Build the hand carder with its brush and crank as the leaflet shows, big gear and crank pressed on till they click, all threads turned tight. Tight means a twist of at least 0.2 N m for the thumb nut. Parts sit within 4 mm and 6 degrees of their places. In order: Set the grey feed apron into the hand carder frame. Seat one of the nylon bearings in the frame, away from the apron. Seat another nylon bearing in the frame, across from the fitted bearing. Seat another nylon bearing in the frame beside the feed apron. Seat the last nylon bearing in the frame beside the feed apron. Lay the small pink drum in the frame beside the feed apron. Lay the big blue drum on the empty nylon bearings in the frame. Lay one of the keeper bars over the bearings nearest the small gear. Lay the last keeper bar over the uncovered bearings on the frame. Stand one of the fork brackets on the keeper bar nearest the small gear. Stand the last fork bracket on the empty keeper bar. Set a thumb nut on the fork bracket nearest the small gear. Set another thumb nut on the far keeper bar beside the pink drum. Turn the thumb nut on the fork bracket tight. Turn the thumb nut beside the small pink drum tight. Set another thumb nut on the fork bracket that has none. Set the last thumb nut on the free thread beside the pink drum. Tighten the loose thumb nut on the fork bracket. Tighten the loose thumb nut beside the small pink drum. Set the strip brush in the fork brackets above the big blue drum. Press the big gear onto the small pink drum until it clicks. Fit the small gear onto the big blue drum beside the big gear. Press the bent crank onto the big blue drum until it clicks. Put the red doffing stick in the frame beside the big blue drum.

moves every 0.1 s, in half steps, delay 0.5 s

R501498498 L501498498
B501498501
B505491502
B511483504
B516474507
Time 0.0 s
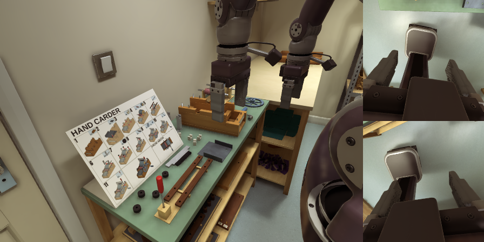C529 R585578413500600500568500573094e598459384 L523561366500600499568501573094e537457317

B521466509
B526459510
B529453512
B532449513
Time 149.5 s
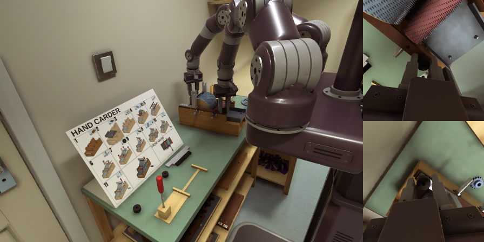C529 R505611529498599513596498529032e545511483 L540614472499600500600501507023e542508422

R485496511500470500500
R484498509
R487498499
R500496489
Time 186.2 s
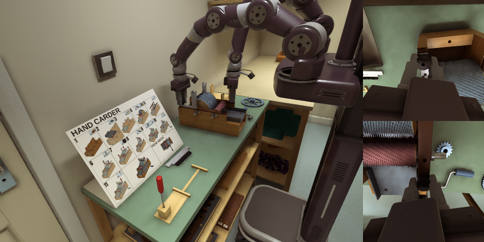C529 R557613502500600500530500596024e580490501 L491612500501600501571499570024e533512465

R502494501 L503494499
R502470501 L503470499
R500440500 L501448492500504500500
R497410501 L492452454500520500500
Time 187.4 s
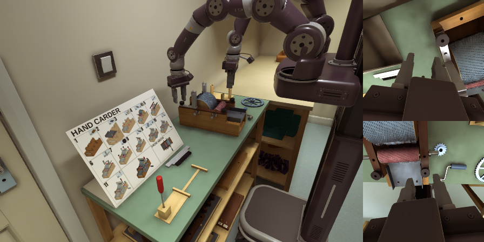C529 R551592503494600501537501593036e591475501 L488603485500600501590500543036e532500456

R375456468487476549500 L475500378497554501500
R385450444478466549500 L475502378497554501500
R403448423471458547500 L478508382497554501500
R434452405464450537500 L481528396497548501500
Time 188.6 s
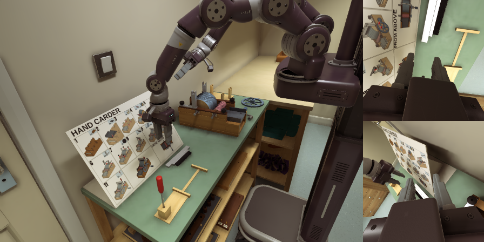C529 R487569479433550445467546582036e574491506 L473614416501600501581500441036e520505417

R611532535511456444500
R606528546516458444500 L502498501
R598526545517464446500
R575524523511474461500 L502498501
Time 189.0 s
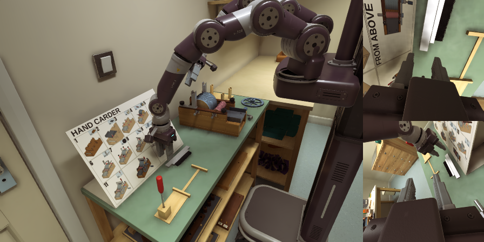C529 R504573467476547415449569552036e570500509 L472633415501600500581499441036e516521416

R548520499506486479500
R526512493
R512504496
R506500500500498500500
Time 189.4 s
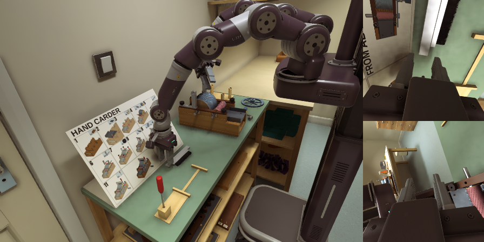C529 R527579473524552418464583542036e567508512 L473637415500600500581500441036e515524416

hold
hold
hold
L507512503500500500492
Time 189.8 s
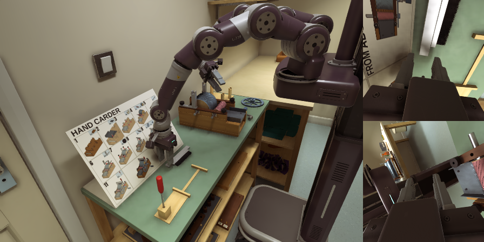C529 R537584476543550425475586544036e566512511 L472637415500600500581500441036e515525416

L510528506
L509534506
L506528502
L504516500501500503500
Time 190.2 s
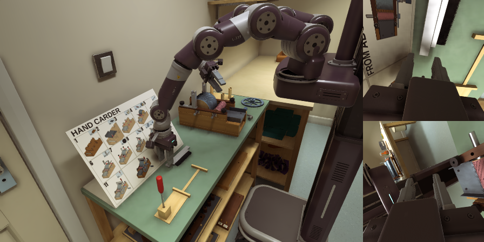C529 R538584476544550425474586543036e566512511 L472637415500600500581500441036e515525416

L504504500501498503496
L502498501
L499496502500500500476
hold
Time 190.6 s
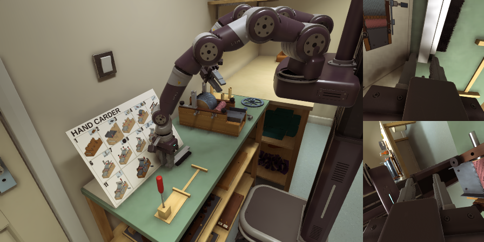C529 R538584476544550425474586543036e566512511 L473643416501600500581499441028e515529416

L501492503
L501470503499502504500
L502442505495504507500
L504412512491510518500
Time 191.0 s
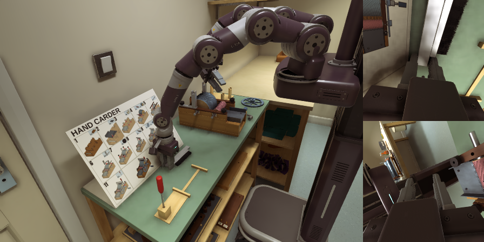C529 R538584476544550425474586543036e566512511 L474645416500600500581501442019e515531416

L509394525489516528500
L522392543496520531500
L532402556504520527500
R503498499 L535426553508518518500
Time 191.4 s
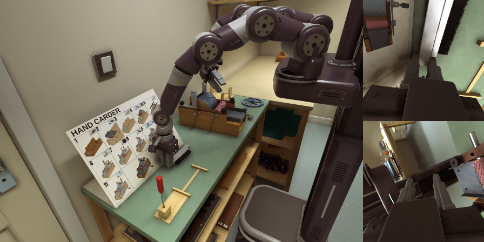C529 R538584476544550425475586543036e566512511 L473641416498600499580501441019e515528417

L534450544509514510500
L531464536510512508500
L533466537510510508500
L549458550515514506500
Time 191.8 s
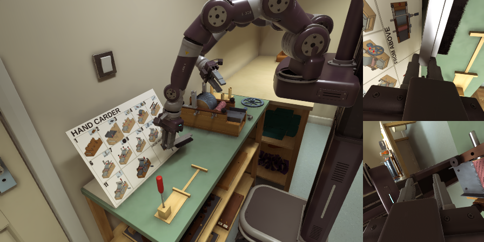C529 R538584476544550425475586543036e566513511 L476620423477597496571514431019e523506422

Re500504500 L574448564521518506500e509436514
Re500506500 L591444570525520503500e527440513
L598446567523520501500
L603454560526518495500
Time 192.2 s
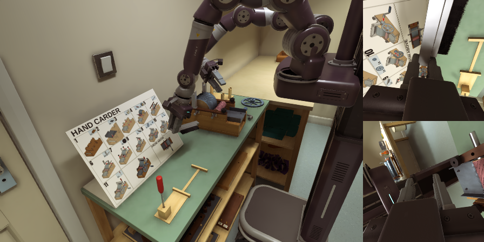C529 R538584476544550425475586543036e566513511 L482609431468595504562525426019e529493425

L601460555526518493500
L584468544523516492500
L565476532516512493500
L539486520510508495500
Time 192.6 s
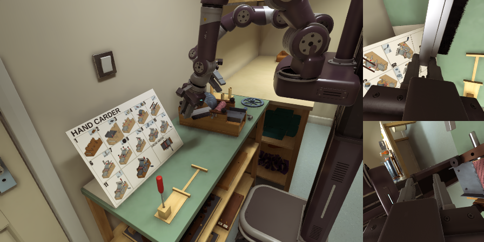C529 R538584476544550425475586543036e566513511 L497598444466591522552538423019e533479428

hold
L504498501
hold
R504498500500500500490
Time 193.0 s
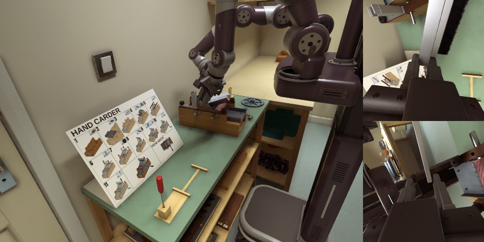C529 R538584476544550425474586543036e566513511 L515590455472587540545548425019e541471429

R508504486
R513512467
R517518457497502501500
R520520461
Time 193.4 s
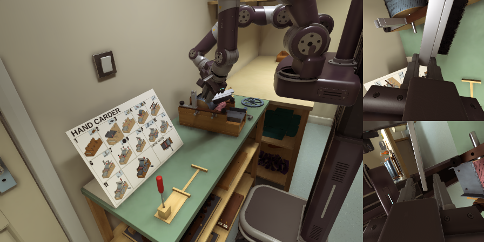C529 R538584476544550425474586543036e566513511 L518589456474586543544550425019e542470429

R517514474
hold
hold
R504498501500500500474
